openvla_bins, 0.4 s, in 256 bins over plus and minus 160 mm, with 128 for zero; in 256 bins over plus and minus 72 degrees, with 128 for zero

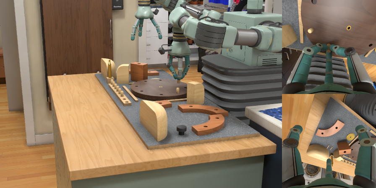R 17 -292 1998, 1 96 28, 27 26 -93, 142, tips 0 -82 147, 71 41 147, -71 41 147. L 158 -74 1660, -1 96 27, -87 -14 47, 7, tips 0 11 146, 11 -6 146, -10 -6 146. Base. Camera 479, 0 -96 -28

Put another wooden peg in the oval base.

128 128 128 128 128 128 255 128 128 128 128 128 128 128 128 128 140 137 139 128 128 128 0 128 128 128 128 128 128 128 128 128 128 128 128
